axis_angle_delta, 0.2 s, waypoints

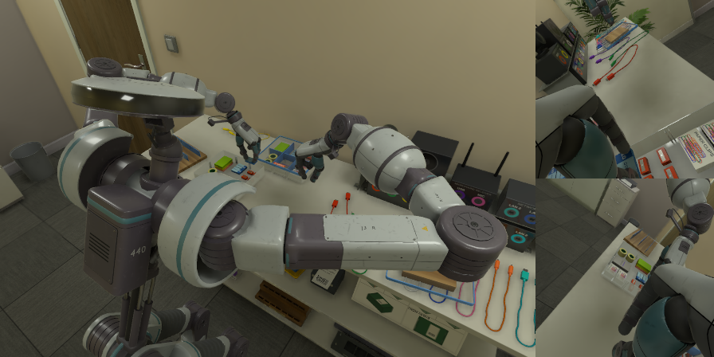R 551 -158 204, 1 0 -100, 0 100 0, 2, tips 21 42 153, 24 74 155, 9 54 93. L 635 172 103, 0 -1 -100, -7 100 -1, 12, tips 21 -35 153, 24 -79 155, 9 -55 79. Base. Camera -226 -562 943, 61 46 -65, 57 -82 -5

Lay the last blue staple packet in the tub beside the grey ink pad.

right position: 0.0 0.0 0.0; rotation: -0.69 -0.04 -0.73 0.1; gripper: 0.2; thumb: 0.0 0.0 0.0; middle: 0.0 0.0 0.0
left position: -3.8 4.8 -0.3; rotation: 0.12 0.15 -0.98 2.5; gripper: 0.0; thumb: 0.1 -1.0 -0.3; index: 0.1 1.0 -0.3; middle: 0.0 0.0 0.0
base: 0.0 0.0 0.0
